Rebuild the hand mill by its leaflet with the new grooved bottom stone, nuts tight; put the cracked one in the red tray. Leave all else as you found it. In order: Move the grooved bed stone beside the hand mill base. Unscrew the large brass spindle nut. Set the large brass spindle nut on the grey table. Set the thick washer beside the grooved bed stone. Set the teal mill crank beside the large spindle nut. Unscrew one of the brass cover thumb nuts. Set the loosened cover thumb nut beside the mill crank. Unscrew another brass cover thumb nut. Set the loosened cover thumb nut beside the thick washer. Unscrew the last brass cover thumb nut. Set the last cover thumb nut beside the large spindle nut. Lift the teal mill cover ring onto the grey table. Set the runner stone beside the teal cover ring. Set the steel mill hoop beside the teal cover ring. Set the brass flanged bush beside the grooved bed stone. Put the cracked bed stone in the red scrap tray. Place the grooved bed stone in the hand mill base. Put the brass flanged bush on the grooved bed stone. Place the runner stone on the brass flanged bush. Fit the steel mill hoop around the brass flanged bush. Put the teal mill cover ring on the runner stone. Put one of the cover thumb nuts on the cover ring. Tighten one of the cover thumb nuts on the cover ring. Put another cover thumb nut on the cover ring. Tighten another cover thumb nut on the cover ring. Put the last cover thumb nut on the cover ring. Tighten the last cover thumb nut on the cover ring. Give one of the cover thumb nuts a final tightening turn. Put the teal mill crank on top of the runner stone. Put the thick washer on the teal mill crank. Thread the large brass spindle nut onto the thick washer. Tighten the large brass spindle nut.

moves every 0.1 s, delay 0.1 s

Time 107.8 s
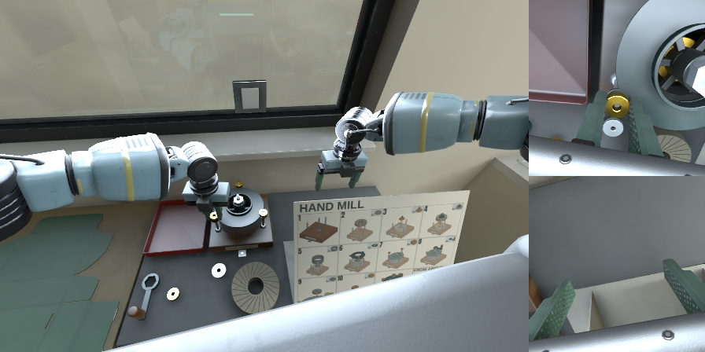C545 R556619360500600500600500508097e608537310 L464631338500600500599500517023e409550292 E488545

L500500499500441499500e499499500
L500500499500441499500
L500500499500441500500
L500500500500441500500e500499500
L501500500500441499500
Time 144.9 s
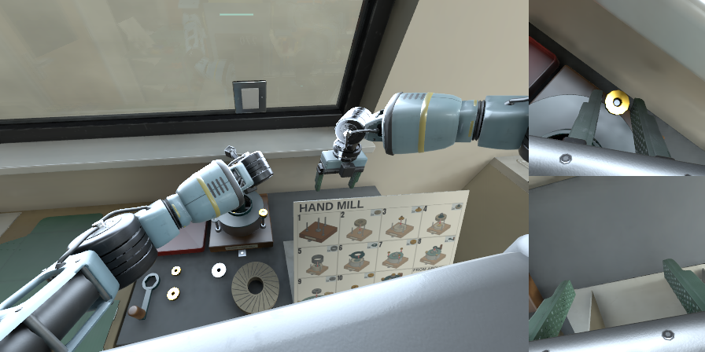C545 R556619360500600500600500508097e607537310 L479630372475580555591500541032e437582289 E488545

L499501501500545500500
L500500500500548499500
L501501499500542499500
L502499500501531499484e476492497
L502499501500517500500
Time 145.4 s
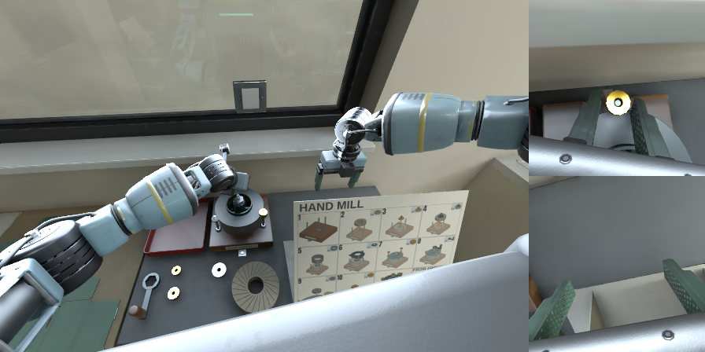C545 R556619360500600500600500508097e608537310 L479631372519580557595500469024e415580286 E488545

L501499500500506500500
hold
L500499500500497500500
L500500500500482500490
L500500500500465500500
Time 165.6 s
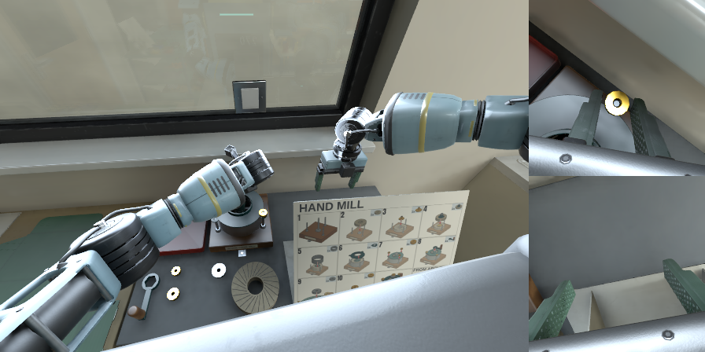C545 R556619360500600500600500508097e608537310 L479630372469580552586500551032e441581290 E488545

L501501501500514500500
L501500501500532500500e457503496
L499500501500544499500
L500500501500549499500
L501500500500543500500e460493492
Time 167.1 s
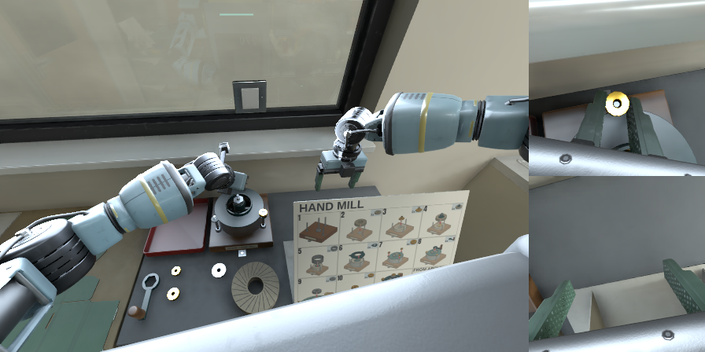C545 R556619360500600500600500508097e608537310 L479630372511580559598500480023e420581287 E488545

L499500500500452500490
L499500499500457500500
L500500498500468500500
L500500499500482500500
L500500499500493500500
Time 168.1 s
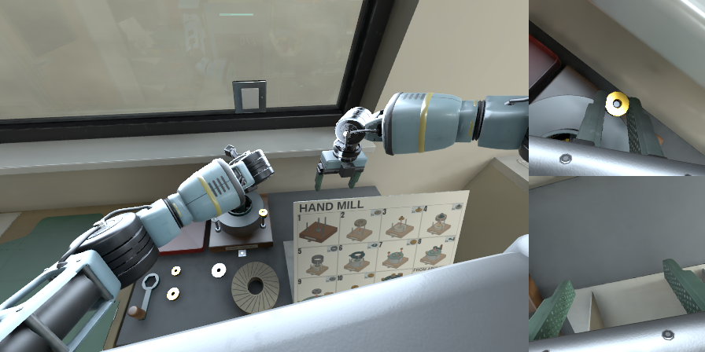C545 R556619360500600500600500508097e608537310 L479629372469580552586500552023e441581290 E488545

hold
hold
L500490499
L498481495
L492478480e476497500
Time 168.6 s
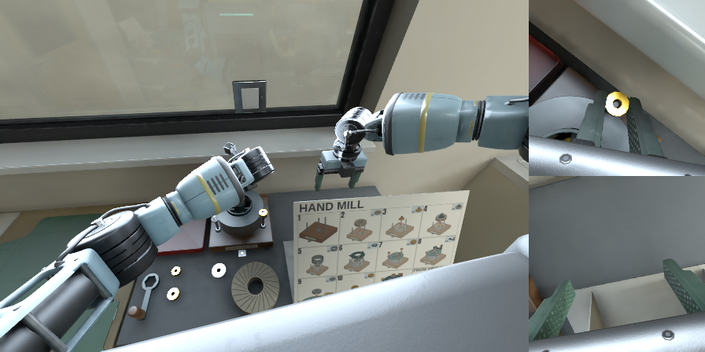C545 R556619360500600500600500508097e608537310 L478624371469580552586500552023e439580290 E488545

L484483464500499500500e463504495
L478491453500498500500e458512489
L476501448499498500500e459518484
L476508446499498501500e461519480
L476512447499498501500e466518478
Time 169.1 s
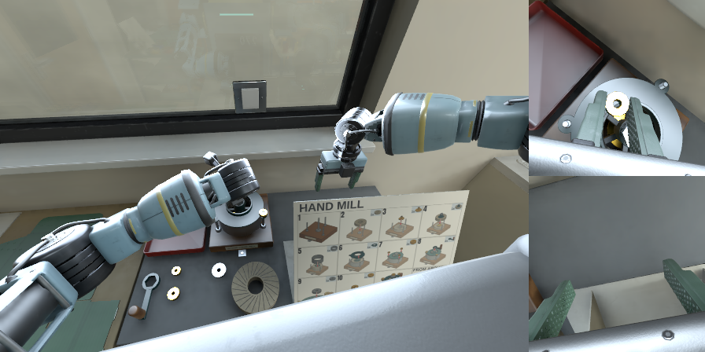C545 R556619360500600500600500508097e608537310 L468621347468580551585500553023e418586284 E488545

L477517447500497500500e468519475
L477521448e470519473
L478526450499498500500e472518471
L479530453e475517470
L481537457500498501500e479517469
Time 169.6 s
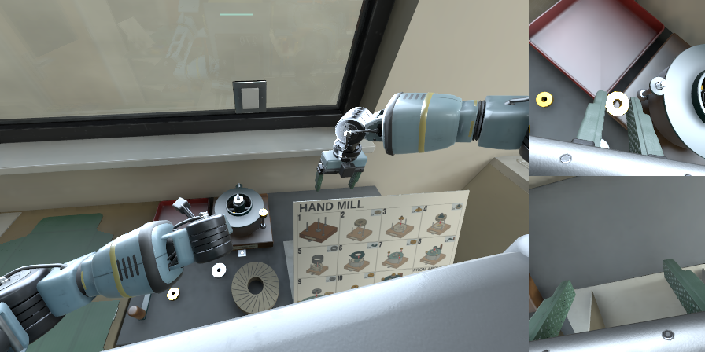C545 R556619360500600500600500508097e608537310 L456633320467580550583500556023e402595269 E488545

L484541463e483516470
L490541475500499500500e490513476
L494538487
L498529495
L500518499
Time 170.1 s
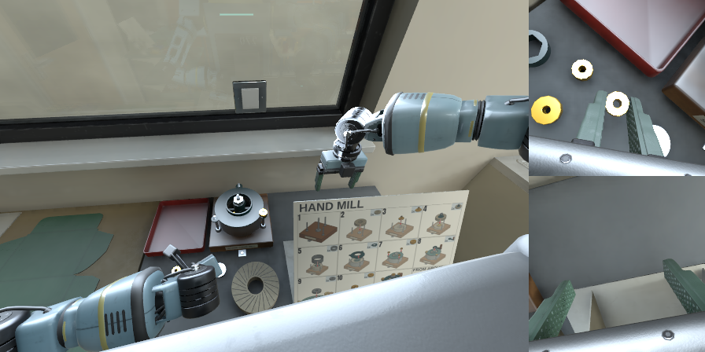C545 R556619360500600500600500508097e608537310 L451652308465580549582500557023e397602258 E488545

L501513500
L500509500
L500505500
hold
hold
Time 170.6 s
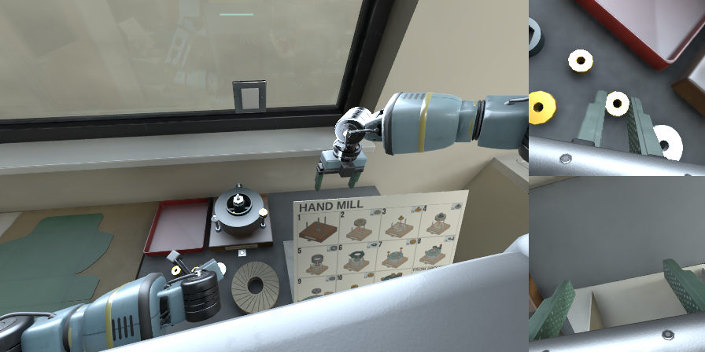C545 R556619360500600500600500508097e607537310 L451656308466580550582500557023e398604257 E488545

L500500500500500500500
hold
hold
hold
L500500501500500500515
hold
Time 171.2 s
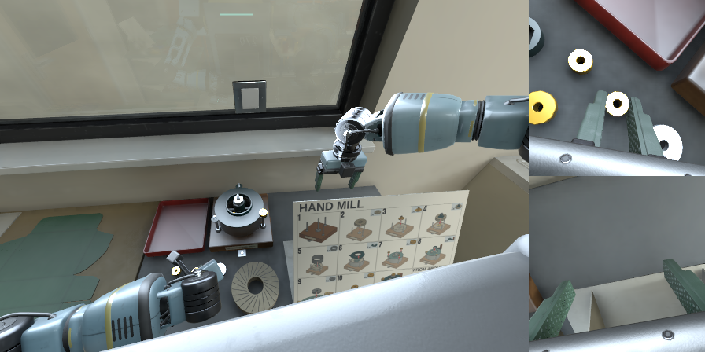C545 R556619360500600500600500508097e608537310 L451656308466580550582500557024e398604257 E488545

hold
L500500500
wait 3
L500489499499500500500
L502477501498503499500
L515466511495514497500
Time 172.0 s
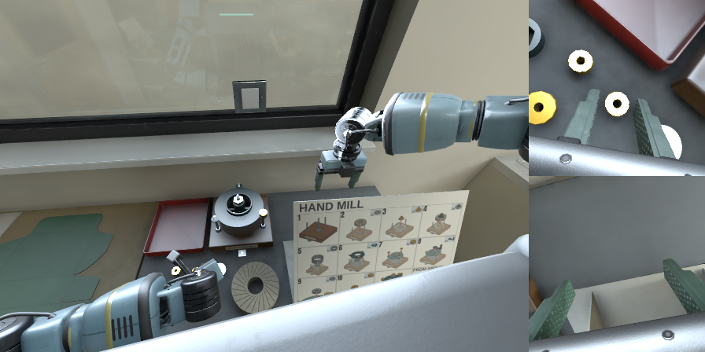C545 R556619360500600500600500508097e608537310 L451653308466580549582500557038e397602258 E488545

L529461520491525496500e496475525
L540464526488535496500e501470532
L544470529485540496500e506469534
L545476529483542498500e514470535
L545478529483543500500e524470537
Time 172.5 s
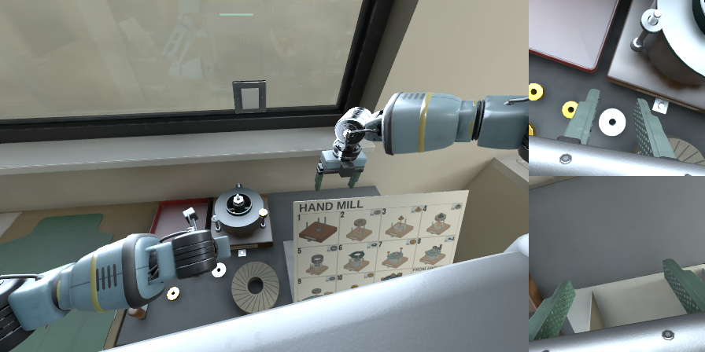C545 R556619360500600500600500508097e608537310 L469635320497591541600501504038e399588274 E488545

L545481528484543503500e534470537
L542484527485543505500
L540486526487542507500
L537488525488540509500
L531493522491534509500
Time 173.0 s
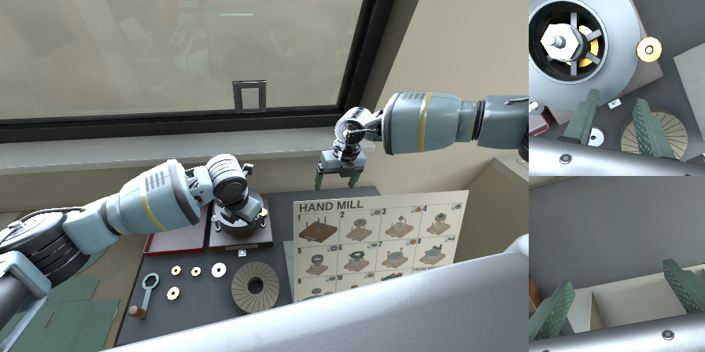C545 R556619360500600500600500508097e608537310 L491627335509599509573500432038e425572292 E488545

L524497518494527508500
L514500511497517505500
L504500505500507502500
L499500501
hold
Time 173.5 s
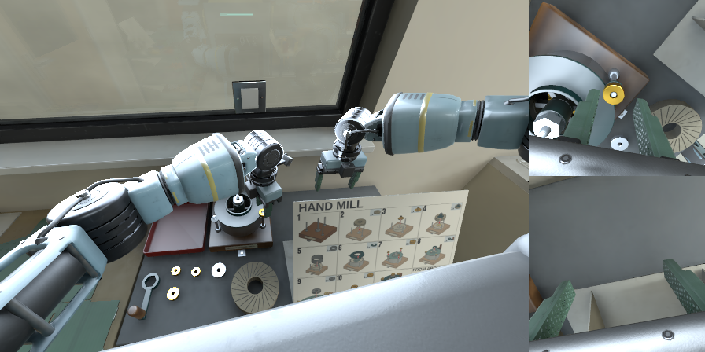C545 R556619360500600500600500508097e607537310 L500625341500600499546499411038e439568295 E488545

hold
hold
hold
L500500501
hold
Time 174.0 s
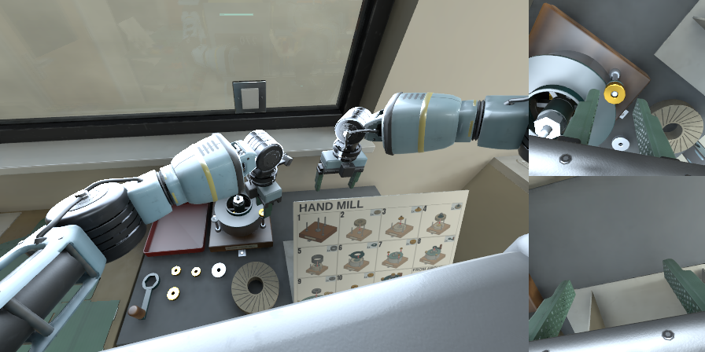C545 R556619360500600500600500508097e608537310 L500625342500600500546500411038e439568295 E488545

hold
hold
L500509501
L500516501500500501500
L500517501
L500512501
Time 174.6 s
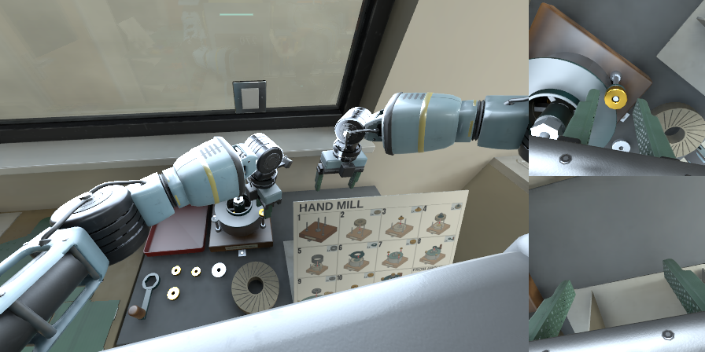C545 R556619360500600500600500508097e608537310 L500629342500600500546500411038e441570294 E488545

L499507500
L500503499
hold
hold
L500500500500500500475
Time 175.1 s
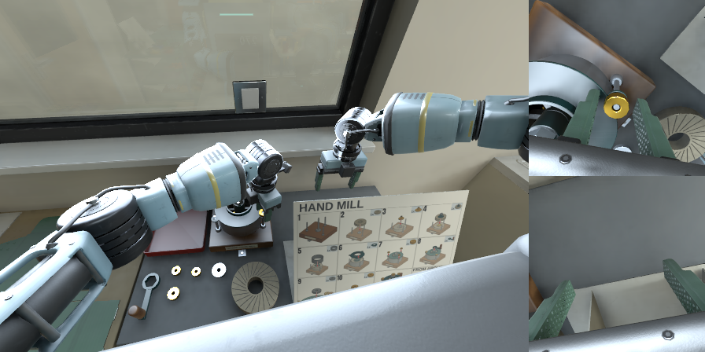C545 R556619360500600500600500508097e608537310 L500632342499600500546500411038e441571294 E488545

hold
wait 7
L500499499
hold
hold
L500499499500477500500
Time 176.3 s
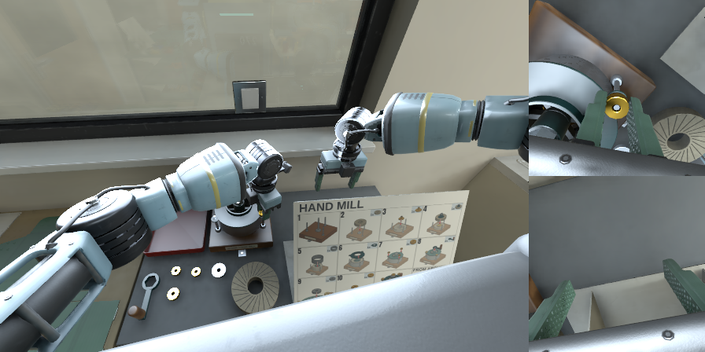C545 R556619360500600500600500508097e607537310 L500632342499600500546500411023e441571294 E488545

L500499499500454500500e500503499
L500499499500445500500
L500499499500445500500
L500499499500444500500
L500499499500447500500e501505498
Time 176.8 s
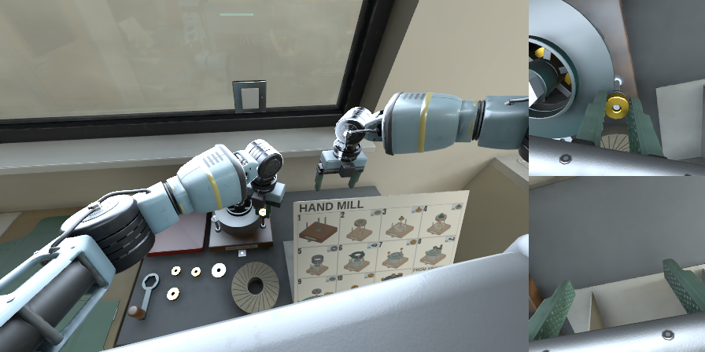C545 R556619360500600500600500508097e608537310 L500632342500600500599500485023e442574293 E488545

L500499499500466500500
hold
hold
hold
L500499499500500500511
hold
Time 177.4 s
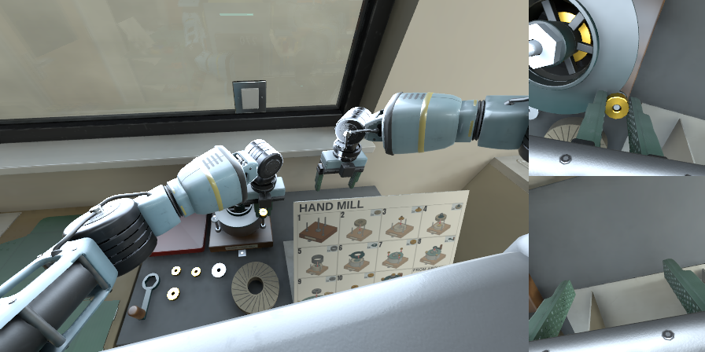C545 R556619360500600500600500508097e608537310 L500632342500600500599500514023e442575292 E488545

hold
L500500500
L500500500500513500500
L500500500500536500500
L500500500500552500500
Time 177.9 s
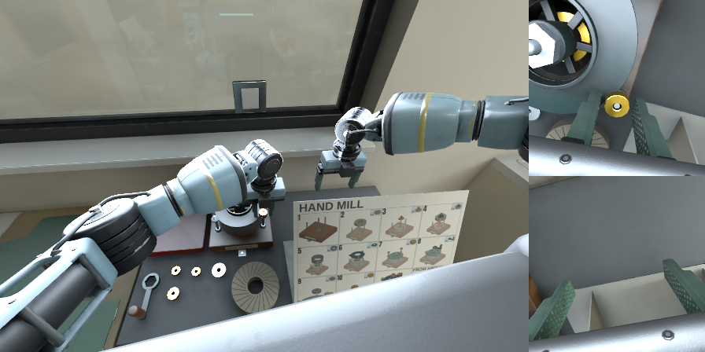C545 R556619360500600500600500508097e608537310 L500632342500600500600500500034e441574293 E488545

L500500500500558500500
L500500500500559500500e498490503
L500500500499559500500
L500499501500558500500
L500501500500559499500
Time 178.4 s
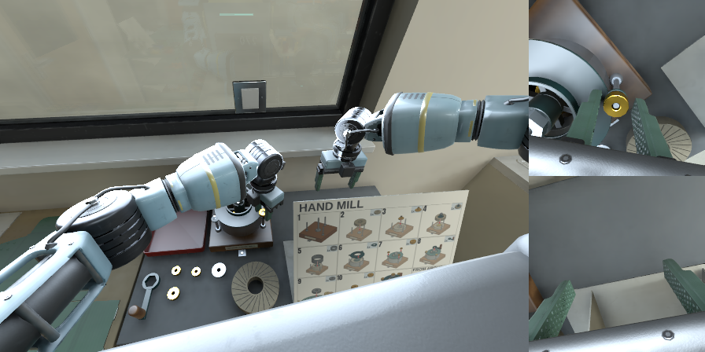C545 R556619360500600500600500508097e607537310 L500632342499600500548500412034e441570294 E488545

L500500500500559500500
L500499500500559500500e500492503
L500499500500558500500
L499500500500559500500
L500500500500558500500
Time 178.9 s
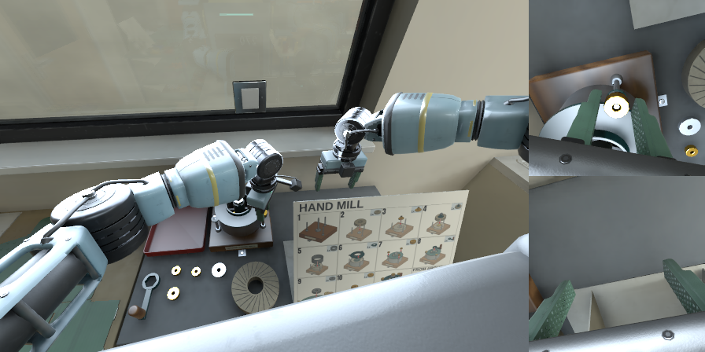C545 R556619360500600500600500508097e607537310 L500632342500600500444500417034e440568295 E488545

L500500501500559500500
L500500500500559500500e501493502
L500500500499559500500
L500500500500559500500
L500501500500558500500
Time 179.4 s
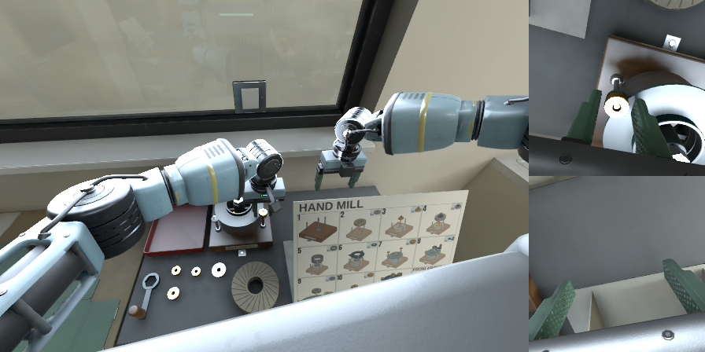C545 R556619360500600500600500508097e607537310 L500632342499600499401499511034e440565296 E488545

L500500500500545500500
L500499500500522500500
hold
hold
hold
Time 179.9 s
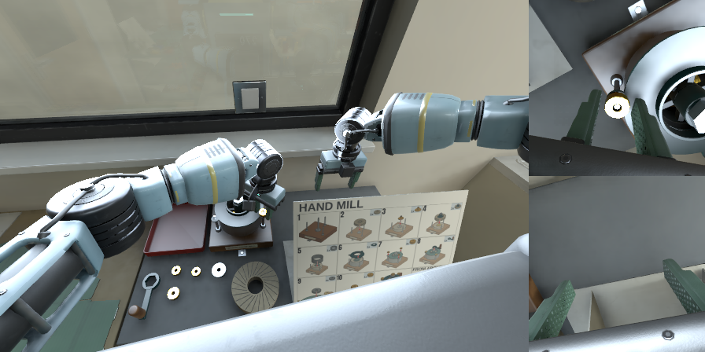C545 R556619360500600500600500508097e607537310 L500632342499600500420499559034e440565296 E488545

L500500500500500500480
hold
hold
hold
L501500500500487499500e500498501
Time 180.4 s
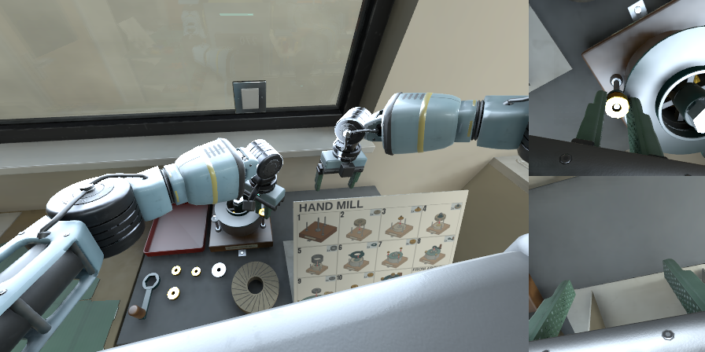C545 R556619360500600500600500508097e607537310 L500632342499600500420499560023e440565296 E488545

L501500500500464499500
L501500500500447500500
L501500500499442500500
L501500500499442500500e501503500
L501500501500441500500
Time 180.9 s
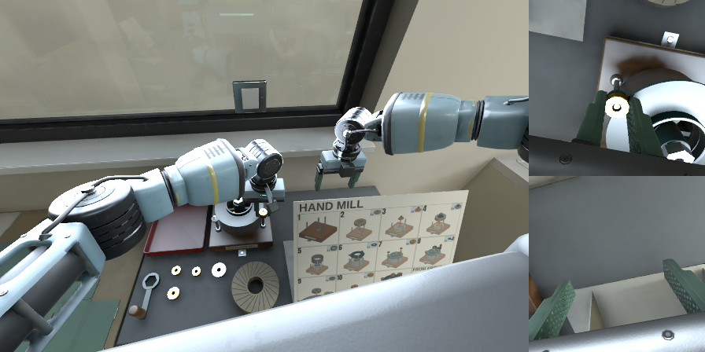C545 R556619360500600500600500508097e608537310 L500632342500600499403500475023e441566295 E488545

L501500501500441500500
L501500501500441500500
L501500501500441500500e501502499
L501500501500441500500
L501500501500442500500
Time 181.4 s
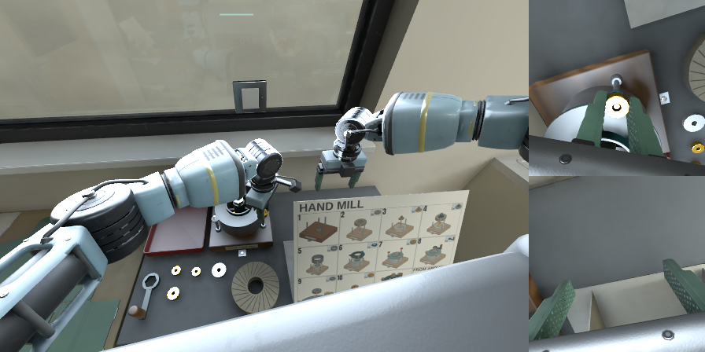C545 R556619360500600500600500508097e608537310 L500632342500600499477500403023e441568295 E488545

L500500501500441500500
L500500501500441500500
L500500501499441500500e501504499
L500500501499441500500
L500500501500440500500
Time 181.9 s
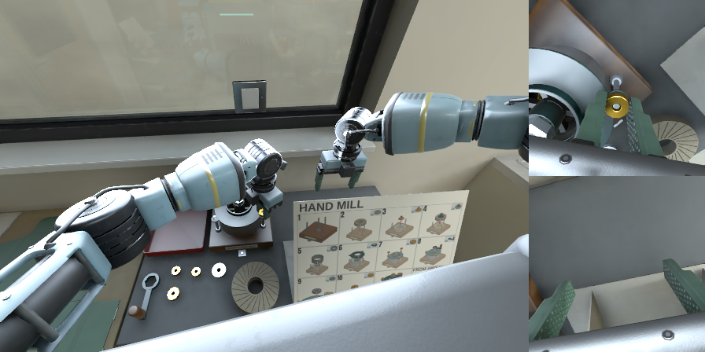C545 R556619360500600500600500508097e608537310 L500632342500600500576500435023e441571294 E488545

L500500500500441500500
L500500500500441500500e501505498
L500500500500454500500
L500500500500477500500
hold
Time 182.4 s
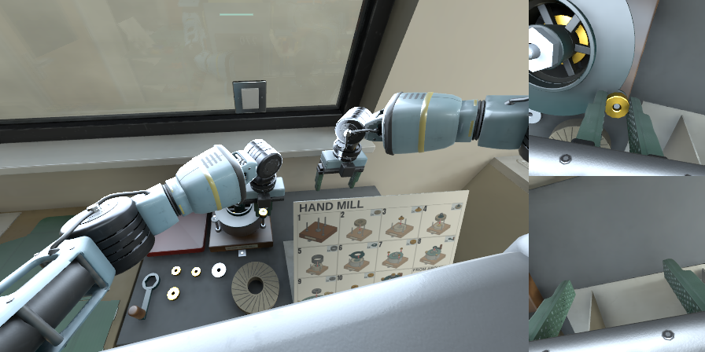C545 R556619360500600500600500508097e608537310 L500632342500600500599500514023e441574293 E488545

hold
L500500500500500500511
hold
hold
hold
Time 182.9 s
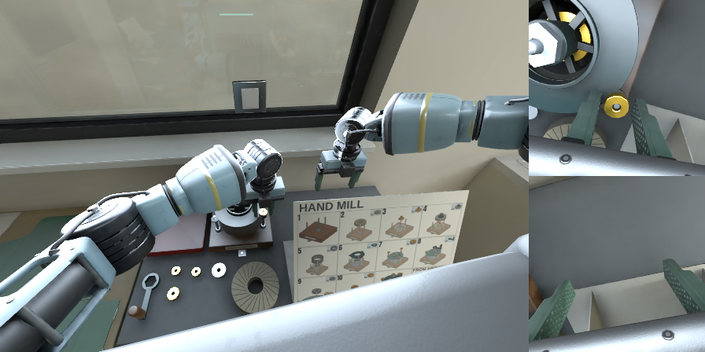C545 R556619360500600500600500508097e608537310 L500632342500600500599500515034e441574293 E488545

L500500500500504500500
L500500500500524500500
L500500501500546500500
L500500501500557500500
L501500500500558500500e499491503
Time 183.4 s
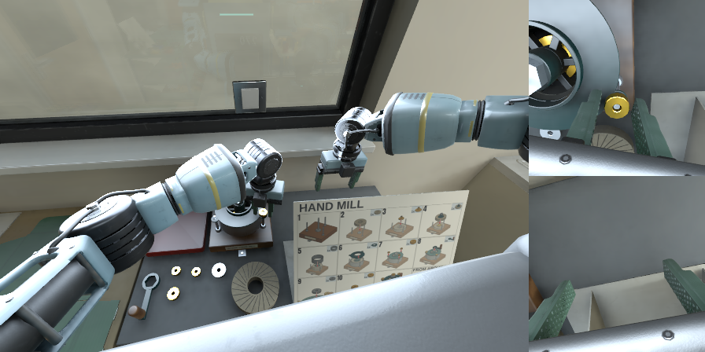C545 R556619360500600500600500508097e608537310 L500632342501600500591500459034e441573293 E488545

L501500500500558500500
L500500500500559500500
L500500499500559500500
L500500500500559500500
L500500500500559500500e500492502
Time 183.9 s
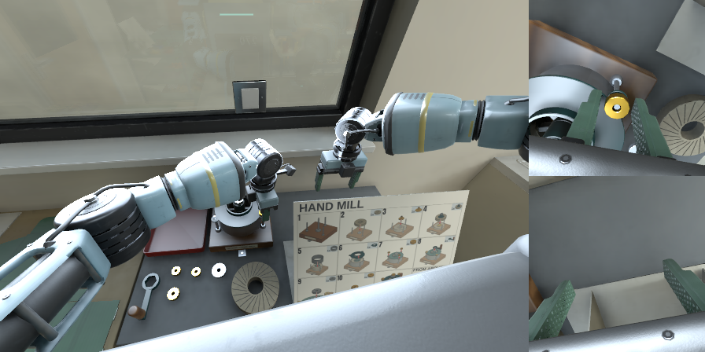C545 R556619360500600500600500508097e608537310 L500632342500600499506499400034e441569294 E488545

L501500500500559500500
L500499500500558500500
L500500500500559500500
L500500500500559499500e498494502
L500500500500559499500
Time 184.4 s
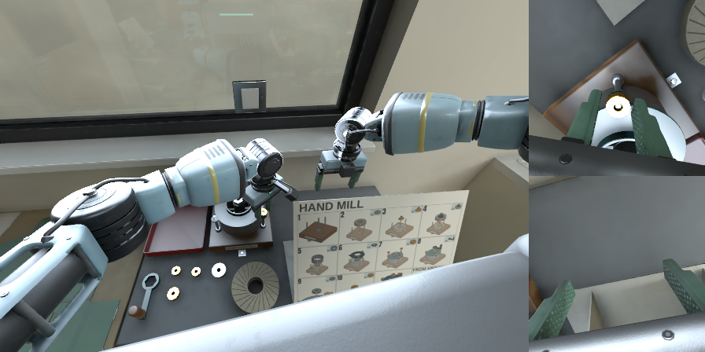C545 R556619360500600500600500508097e608537310 L500632342500600499414500448034e441566295 E488545

L499500500501559500500
L500500500501558500500
L500500500500559500500
L500500500500555500500e500494501
L500500500500535500500
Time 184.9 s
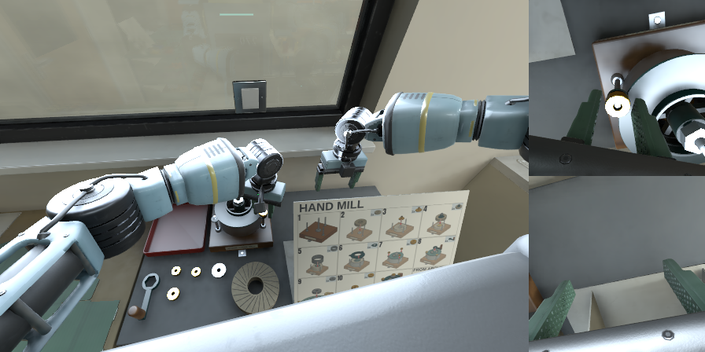C545 R556619360500600500600500508097e608537310 L500632342500600500414500550034e440564296 E488545

L500500500500512500500
hold
hold
L500499500500500500480
hold
hold
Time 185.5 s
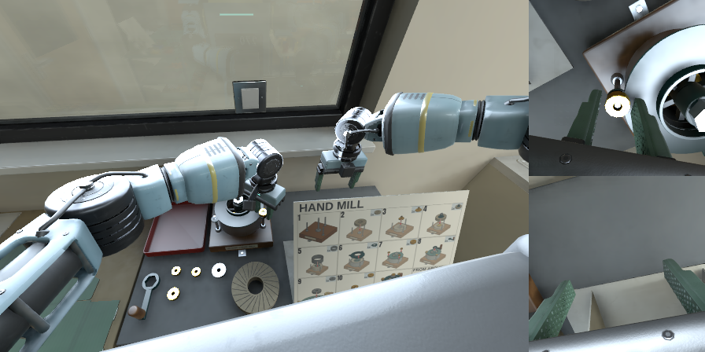C545 R556619360500600500600500508097e608537310 L500632342500600500420500560023e440564296 E488545

hold
L500500500500496500500
L500500500500476500500
L500500500500454500500
L500500500500444500500
